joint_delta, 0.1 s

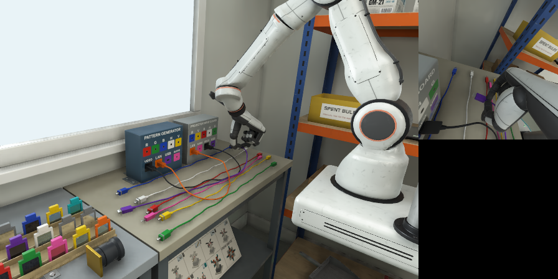R joints 2 22 118 -64 65 127, 531 -157 58, 14 -4 -99, -36 -93 -1, 0, tips 25 55 154, 26 77 156, 9 65 89, -14 61 79, -31 59 72. Torso joints 486. Base. Camera 6 783 427, 56 -77 -30, -79 -61 6

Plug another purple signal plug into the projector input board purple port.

R491483538460439506500t501505498i501495498m500499501r500500500l501500500 B500500500
